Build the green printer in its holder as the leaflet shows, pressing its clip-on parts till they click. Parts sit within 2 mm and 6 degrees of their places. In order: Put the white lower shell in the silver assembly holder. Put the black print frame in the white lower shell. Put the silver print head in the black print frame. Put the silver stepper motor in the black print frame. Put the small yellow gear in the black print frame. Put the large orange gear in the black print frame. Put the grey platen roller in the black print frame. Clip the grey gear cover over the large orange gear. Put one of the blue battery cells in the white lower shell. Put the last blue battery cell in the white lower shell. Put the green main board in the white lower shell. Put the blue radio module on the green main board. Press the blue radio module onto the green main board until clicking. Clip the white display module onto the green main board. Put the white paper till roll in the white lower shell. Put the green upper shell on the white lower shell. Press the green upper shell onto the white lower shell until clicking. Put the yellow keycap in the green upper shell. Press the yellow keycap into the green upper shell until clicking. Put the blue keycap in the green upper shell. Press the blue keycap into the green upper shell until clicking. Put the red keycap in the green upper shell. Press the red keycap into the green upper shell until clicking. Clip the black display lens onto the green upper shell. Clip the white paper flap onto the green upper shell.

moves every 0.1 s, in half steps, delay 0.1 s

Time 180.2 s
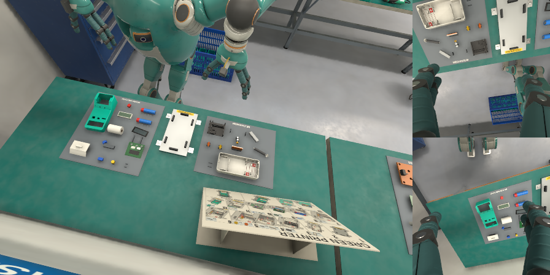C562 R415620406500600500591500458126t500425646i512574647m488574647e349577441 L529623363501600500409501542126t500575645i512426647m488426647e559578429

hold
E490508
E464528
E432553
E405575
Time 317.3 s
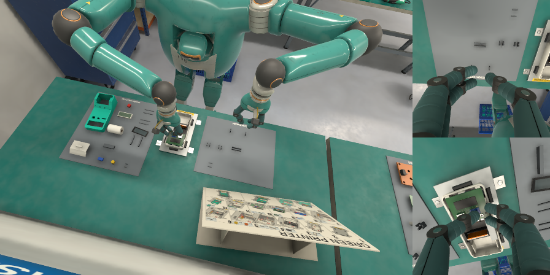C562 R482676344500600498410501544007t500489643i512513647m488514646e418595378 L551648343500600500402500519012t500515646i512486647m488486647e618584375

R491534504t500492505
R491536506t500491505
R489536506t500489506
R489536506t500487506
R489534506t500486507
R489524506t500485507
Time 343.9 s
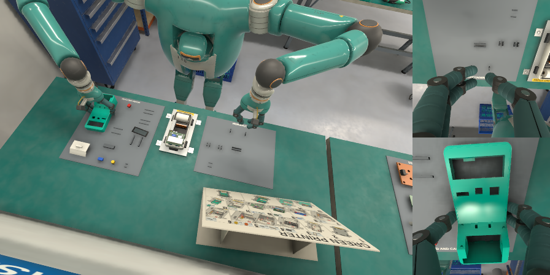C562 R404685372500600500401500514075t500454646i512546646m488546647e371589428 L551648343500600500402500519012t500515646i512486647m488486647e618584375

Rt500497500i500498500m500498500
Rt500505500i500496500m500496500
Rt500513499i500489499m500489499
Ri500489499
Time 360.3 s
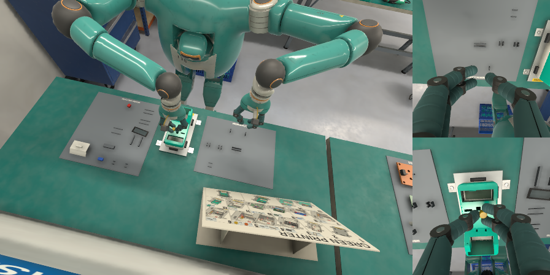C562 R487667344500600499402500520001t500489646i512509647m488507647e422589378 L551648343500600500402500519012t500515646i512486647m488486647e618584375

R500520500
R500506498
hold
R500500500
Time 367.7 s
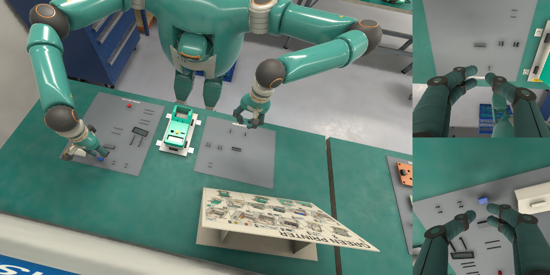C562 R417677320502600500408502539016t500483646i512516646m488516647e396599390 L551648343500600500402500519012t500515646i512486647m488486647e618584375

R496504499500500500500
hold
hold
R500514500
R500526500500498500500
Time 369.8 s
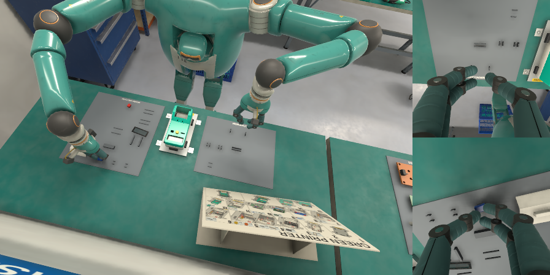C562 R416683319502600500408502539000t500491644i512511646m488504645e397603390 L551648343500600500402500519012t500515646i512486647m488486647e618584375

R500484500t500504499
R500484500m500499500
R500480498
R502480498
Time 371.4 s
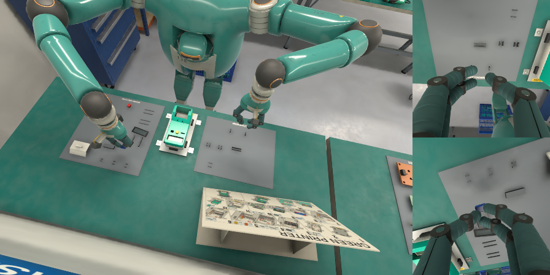C562 R443669328499600500409499541000t500491644i512511647m488503645e400592388 L551648343500600500402500519012t500515646i512486647m488486647e618584375

R607472535502504502500
R607472535
R607476535500504502500e560476475
R607484535
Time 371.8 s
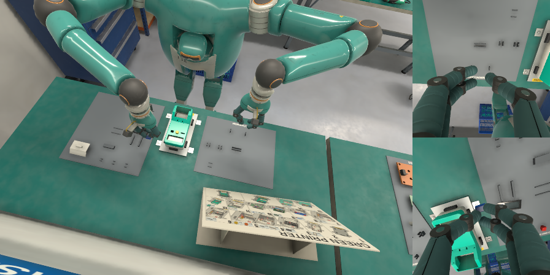C562 R466663336498600501410498544000t500491644i512511647m488503645e409588383 L551648343500600500402500519012t500515646i512486647m488486647e618584375

R605492534502504502500
R597502533
R579512527500502500500
R559524519500502500500
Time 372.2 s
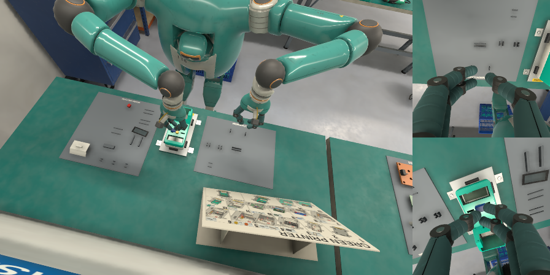C562 R489662344496600502411496546000t500491644i512511646m488503645e425585378 L551648343500600500402500519012t500515646i512486647m488486647e618584375

R533532510
R509532502
R500520500
R498508500
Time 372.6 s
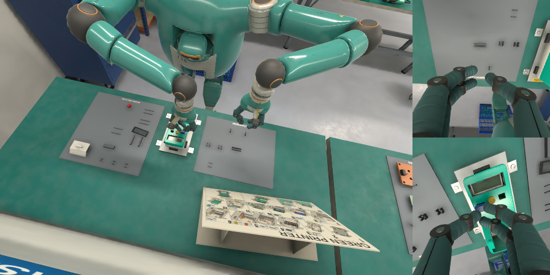C562 R494669346496600502412495546000t500491644i512511646m488503645e431589376 L551648343500600500402500519012t500515646i512486647m488486647e618584375

hold
hold
R500502500
R502502500500502502500
R502502500
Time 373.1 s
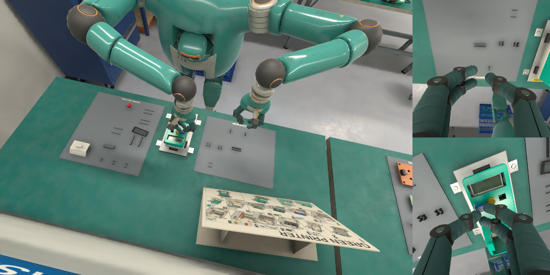C562 R494669346496600502412495547000t500491644i512511646m488503645e431589375 L551648343500600500402500519012t500515646i512486647m488486647e618584375

R500504500
R500508500
R500510500
R500506500
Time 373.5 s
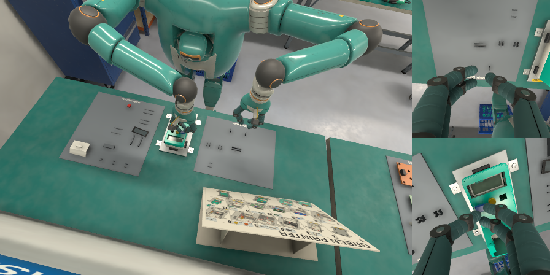C562 R495671346495600502412495547000t500491644i512511646m488503645e432590375 L551648343500600500402500519012t500515646i512486647m488486647e618584375

hold
hold
Rt500502499i500496498
Rt500499500i500499499m500504501
R500498500t500495501i500502500m500509502
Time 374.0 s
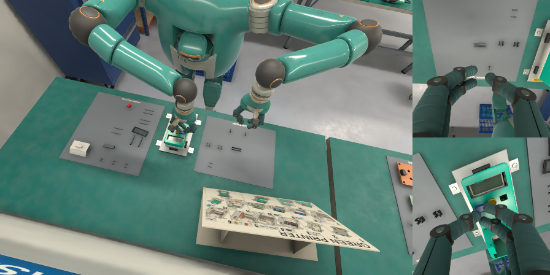C562 R495671346495600502412495547000t500491644i512511646m488503645e432590375 L551648343500600500402500519012t500515646i512486647m488486647e618584375

Rt500494501i500503500m500510501
Rm500507501
hold
R500498500
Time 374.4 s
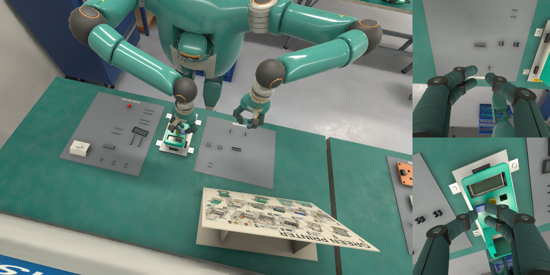C562 R495671346495600502412495547010t500486645i512514646m488513646e432590375 L551648343500600500402500519012t500515646i512486647m488486647e618584375

R500496500m500501500
R500492500
R500486500
R500484500
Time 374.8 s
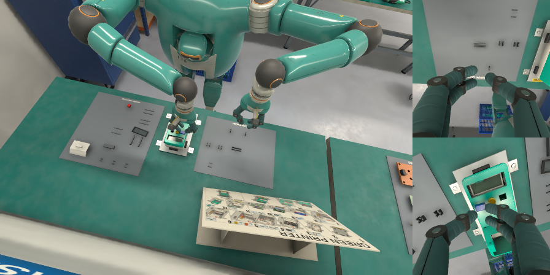C562 R495669346495600502412495547011t500485645i512514646m488514647e432590375 L551648343500600500402500519012t500515646i512486647m488486647e618584375

R500486500
R500492500
R500496500
hold
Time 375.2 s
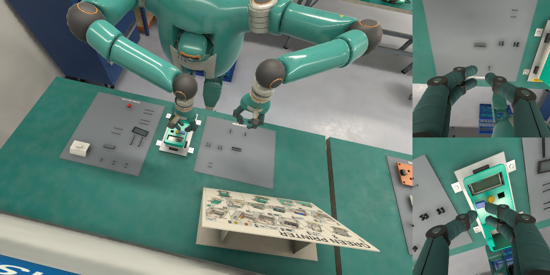C562 R495667346495600502412495547012t500485645i512514646m488514646e432588376 L551648343500600500402500519012t500515646i512486647m488486647e618584375

hold
hold
R490506502500500498500
R482512502497500495500
R480514502497500495500
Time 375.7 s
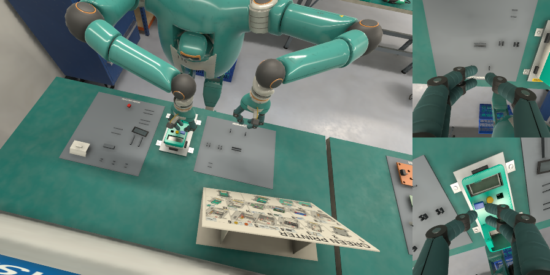C562 R493668346496600501412496547012t500485645i512514646m488514646e430588376 L551648343500600500402500519012t500515646i512486647m488486647e618584375

R482512504497500496500
R488510502
R496510499500500498500e496498501
R500508498
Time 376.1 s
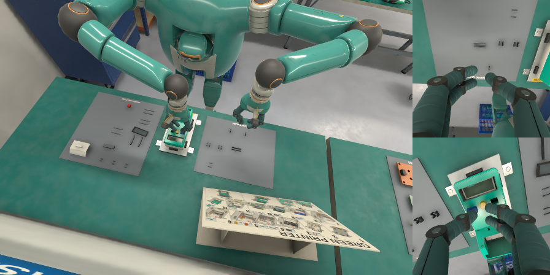C562 R490670346499600500412499547012t500485645i512514646m488514646e425589377 L551648343500600500402500519012t500515646i512486647m488486647e618584375

R500504500500498500500
R500502500500492500500t500499501
R500502498500486500500
hold
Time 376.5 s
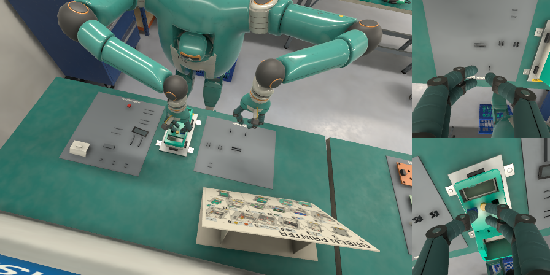C562 R490671346499600499410500544011t500486645i512514646m488514646e425589377 L551648343500600500402500519012t500515646i512486647m488486647e618584375

hold
Rt500498501
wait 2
R500500500
R500496500500496500500
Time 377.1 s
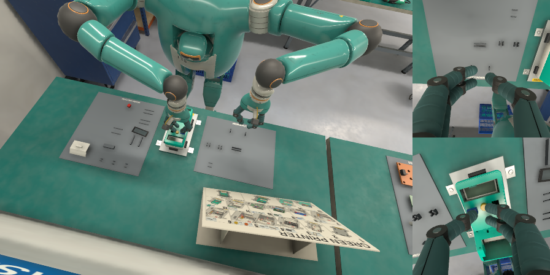C562 R490671346499600499409500541011t500486645i512514646m488514646e425589377 L551648343500600500402500519012t500515646i512486647m488486647e618584375

R500496498500480500500t500498501
R499496494500462502500t500499500
R499498494502456502500t500500499
R499498494502458500500t500501499
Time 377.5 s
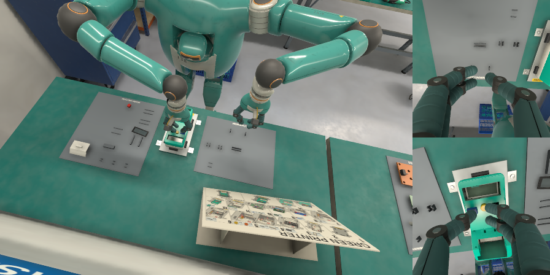C562 R490670345499600499404499527013t500484646i512514646m488514646e425589377 L551648343500600500402500519012t500515646i512486647m488486647e618584375

R499500496500474500500
hold
R500504500
R500508500500500500500
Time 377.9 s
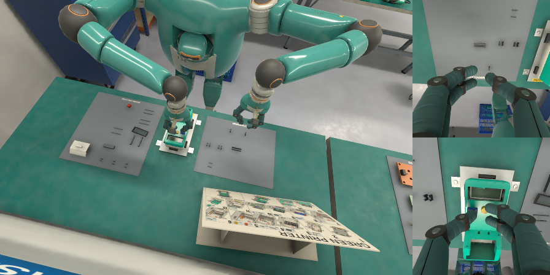C562 R490670344499600500400499507012t500485645i512514646m488514646e425590377 L551648343500600500402500519012t500515646i512486647m488486647e618584375

R500512500
R500514500
R498520500
R496524501
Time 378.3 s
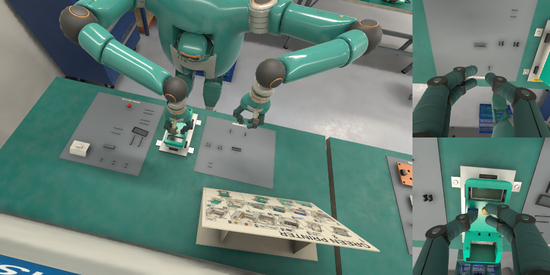C562 R490671344499600500400499507011t500486644i512514646m488514646e425591376 L551648343500600500402500519012t500515646i512486647m488486647e618584375

R494528501t500497502
R492532502t500496503
R492532502t500494504
R490534500t500493505
